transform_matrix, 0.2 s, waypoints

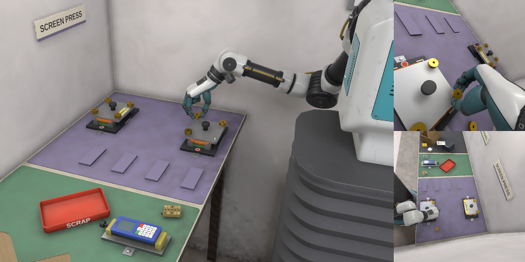R 474 -376 66, 0 0 -100, 92 39 0, 18, tips 15 29 124, 23 62 125, 6 63 125, -10 43 56, -22 42 51. Base. Camera 197 781 687, 20 -84 -50, -97 -25 4
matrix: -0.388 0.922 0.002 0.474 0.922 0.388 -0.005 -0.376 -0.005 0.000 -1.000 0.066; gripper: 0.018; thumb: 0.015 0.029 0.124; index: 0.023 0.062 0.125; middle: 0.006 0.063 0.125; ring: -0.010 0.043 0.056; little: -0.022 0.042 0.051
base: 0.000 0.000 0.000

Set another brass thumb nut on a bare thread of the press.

matrix: -0.388 0.922 0.002 0.474 0.922 0.388 -0.004 -0.376 -0.004 0.000 -1.000 0.061; gripper: 0.003; thumb: 0.016 0.039 0.122; index: 0.022 0.057 0.124; middle: 0.006 0.059 0.124; ring: -0.011 0.042 0.056; little: -0.021 0.041 0.052
